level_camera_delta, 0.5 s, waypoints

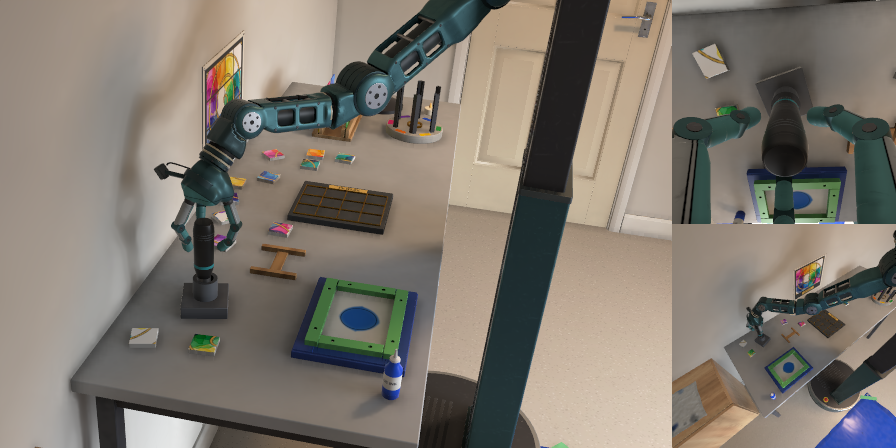R -193 762 1308, -7 100 0, 69 5 73, 54, tips 0 -35 152, 31 18 152, -31 18 152. Base. Camera 916, 4 48 88, 100 -8 0

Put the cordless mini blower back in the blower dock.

R505450503496500504501t500500500i500500500m499500500 B500500500
